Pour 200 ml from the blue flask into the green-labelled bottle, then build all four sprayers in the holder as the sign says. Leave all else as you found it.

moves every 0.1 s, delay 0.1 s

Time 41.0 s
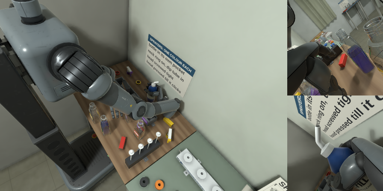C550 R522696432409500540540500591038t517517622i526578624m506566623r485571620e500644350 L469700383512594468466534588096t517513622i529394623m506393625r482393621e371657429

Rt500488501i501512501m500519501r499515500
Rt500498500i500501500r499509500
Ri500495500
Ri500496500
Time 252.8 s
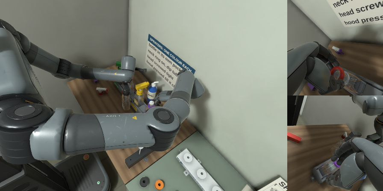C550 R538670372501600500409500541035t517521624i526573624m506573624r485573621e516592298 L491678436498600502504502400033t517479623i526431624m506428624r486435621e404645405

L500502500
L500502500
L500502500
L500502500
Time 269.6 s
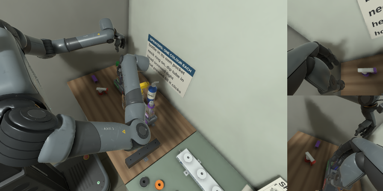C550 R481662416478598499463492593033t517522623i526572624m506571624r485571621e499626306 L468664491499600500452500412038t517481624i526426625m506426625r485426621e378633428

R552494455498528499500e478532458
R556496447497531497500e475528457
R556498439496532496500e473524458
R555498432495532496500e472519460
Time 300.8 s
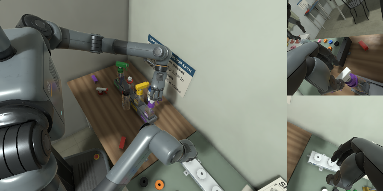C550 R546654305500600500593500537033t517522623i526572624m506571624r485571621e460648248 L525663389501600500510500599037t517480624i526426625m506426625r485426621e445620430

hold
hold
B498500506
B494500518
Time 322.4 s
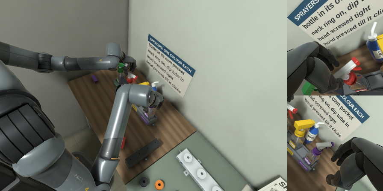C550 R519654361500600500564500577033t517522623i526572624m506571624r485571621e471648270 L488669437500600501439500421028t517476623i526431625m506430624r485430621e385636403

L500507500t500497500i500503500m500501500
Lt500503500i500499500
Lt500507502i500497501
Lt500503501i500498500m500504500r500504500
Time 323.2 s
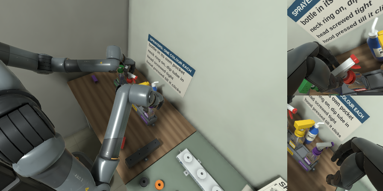C550 R519654361500600500564500577033t517522623i526572624m506571624r485571621e471648270 L488672437500600500440500420022t517473623i525433624m506437624r486437621e385637403

Lm500505500r500505500
Lt501487497i499507498m500503498r500502500
Lt503473491i499515496m500505497
Lt504464485i498520493m500509495
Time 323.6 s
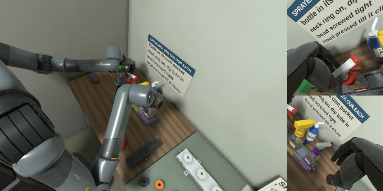C550 R519654361500600500564500577033t517522623i526572624m506571624r485571621e471648270 L488672437500600500440500420017t517472623i525435624m506442625r486442621e385637403

Lt503469486m500512494
Lt504469486i499518493m500515493r500501500
Lr500502500
hold
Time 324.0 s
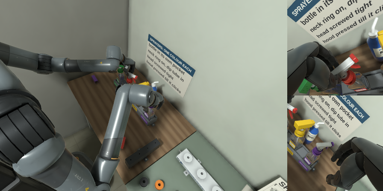C550 R519654361500600500564500577033t517522623i526572624m506571624r485571621e471648270 L488672437500600500440500420011t516467622i525438624m506439624r486442621e385637403

hold
hold
hold
hold
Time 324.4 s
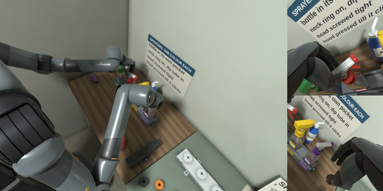C550 R519654361500600500564500577033t517522623i526572624m506571624r485571621e471648270 L488672437500600500440500420011t516467622i525438623m506440624r487444621e385637403

L500500500500508500500
L500500500500517500500
L499500500500521500500
L499499500500521500500e488494513
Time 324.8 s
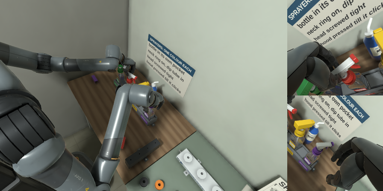C550 R519654361500600500564500577033t517522623i526572624m506571624r485571621e471648270 L488673437500600501431500428011t516467622i525438623m506440624r487444621e383637404

L499499500500520500500
L500499500500521500500
L500499500499521500500
L499499500499521500500
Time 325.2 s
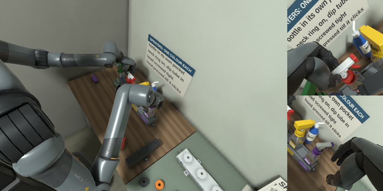C550 R519654361500600500564500577033t517522623i526572624m506571624r485571621e471648270 L488672437500600501412500453011t517467622i525438624m506440624r487444621e379634409

L499499500500521500500
L499499500500521500500
L499499499500521500500i498520492m500513494
L499499499500521500500
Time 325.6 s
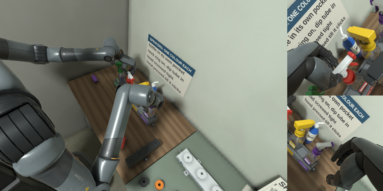C550 R519654361500600500564500577033t517522623i526572624m506571624r485571621e471648270 L488672437500600501402500482011t520467623i525436624m506442624r487444621e378630413

L499499499500521500500
L498499499500522501500
L498499498499522501500t497469486i498523491m500510495
L498499497499521501500i498522492
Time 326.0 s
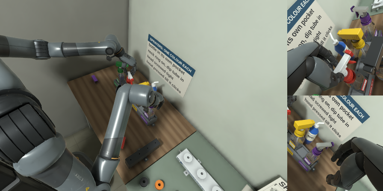C550 R519654361500600500564500577033t517522623i526572624m506571624r485571621e471648270 L489672438500600501401500512011t523466623i525435624m506444624r487444621e379625417

L498499497500517500500
L497499496500513500500t493470486m500508496
L497500496500510501500
L498499499500499500500
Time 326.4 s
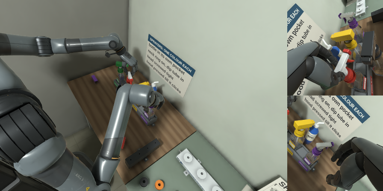C550 R520655361500600500564500577033t517522623i526572624m506571624r485571621e471648270 L489672438501600500406501534010t526466623i525433625m506445623r487444621e383622418

Lt490470486i498524491m500506497
hold
hold
Lt490471486
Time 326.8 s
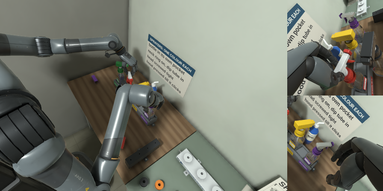C550 R519654361500600500564500577033t517522623i526572624m506571624r485571621e471648270 L489672438502600501405502531011t524466623i525433625m506444624r487444621e383623417

L499499500500500500500
Lt489471486
hold
hold
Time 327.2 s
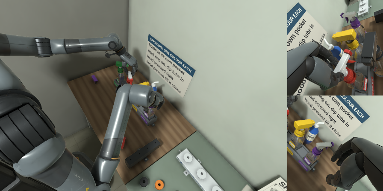C550 R519654361500600500564500577033t517522623i526572624m506571624r485571621e471648270 L489672438502600500404502529011t523466623i525433625m506444624r487444621e382623417

Lt489471486m500508496
L499500500500500500500
hold
Lt488471486i498525490
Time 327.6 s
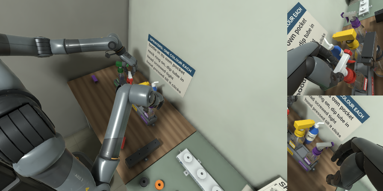C550 R519654361500600500564500577033t517522623i526572624m506571624r485571621e471648270 L489672438503600501404502527011t523466623i525433625m506444624r487444621e382623417

hold
hold
L499499498500499501500t493483494i499514496m500505498
L498499498500493501500t499498500i500501500m500501500
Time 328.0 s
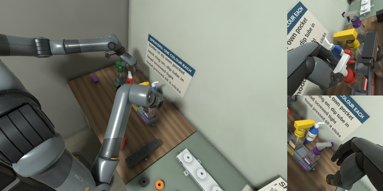C550 R519654361500600500564500577033t517522623i526572624m506571624r485571621e471648270 L489672438503600500404502527011t522466623i525433625m506443624r487444621e382623417

L498499498500489501500t500501500i500499500m500499500r500499500
L499499498499487501500t500501500i500498500m500499500r500498500
L500499498499485500500t500501499i500497500m500498499r500497500
L500499498500485499500t500502499i500497500m500498499r500497500
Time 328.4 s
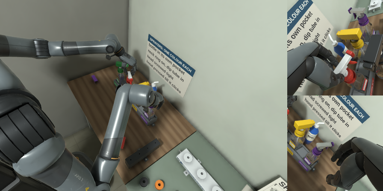C550 R519654361500600500564500577033t517522623i526572624m506571624r485571621e471648270 L489672438501600501401501511015t523468623i525432625m506441625r487443621e379626417

L500499499500491500500t498505500i500496500m500491500r499491500
L500500500t496506501i500499500r499491500
L500500501500500500500t496504501i500502500
Lt497502500i500504499
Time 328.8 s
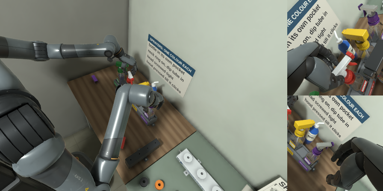C550 R519654361500600500564500577033t517522623i526572624m506571624r485571621e471648270 L489672438501600500400501496025t521473623i526428625m506434624r486435621e378628415

L500500500t498500500i500503500r500499500
hold
hold
L500488500
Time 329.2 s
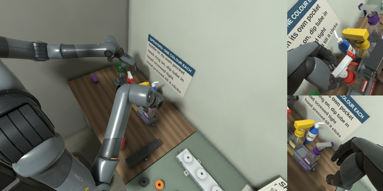C550 R519654361500600500564500577033t517522623i526572624m506571624r485571621e471648270 L489672438501600500400501496026t517474623i525432625m506432625r486432621e378628415

L498475498t499503500i500497500m500498500r500497500
L492468487500498500500t499507500i501494500m500494500r499493500
L485469474500497500500
L478478462500496501500t500504500
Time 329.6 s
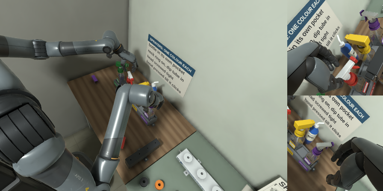C550 R519654361500600500564500577033t517522623i526572624m506571624r485571621e471648270 L487663436502600501400502495031t517477623i526429625m506429625r485429621e376627417

L474489455500496501500r500499500
L473497452499496501500
L473501451499496501500
L473508452500495501500
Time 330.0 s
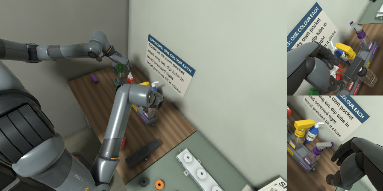C550 R519654361500600500564500577033t517522623i526572624m506571624r485571621e471648270 L477657418501600501401501489038t517481623i526426625m506426625r485425621e366632414

L474516453500495501500
L477527459499496500500
L481538465499496500500
L485547473500496501500
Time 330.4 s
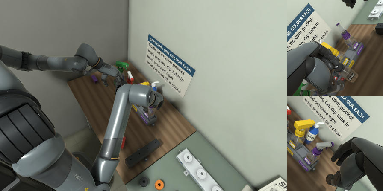C550 R519654361500600500564500577033t517522623i526572624m506571624r485571621e471648270 L466663399501600501402501482038t517481623i526426625m506426625r485425621e356641407

L489551480500496501500e484513480
L492553486500496501500e487510482
L494555490500495500500e490510480
L496555493500495500500
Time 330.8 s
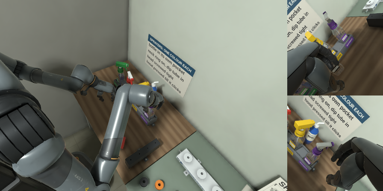C550 R519654361500600500564500577033t517522623i526572624m506571624r485571621e471648270 L461685389500600501403500476039t517481623i526426625m506426625r485425621e349647398

L497553495500496500500
L498542498500497500500
L499530499500498500500
L500516500
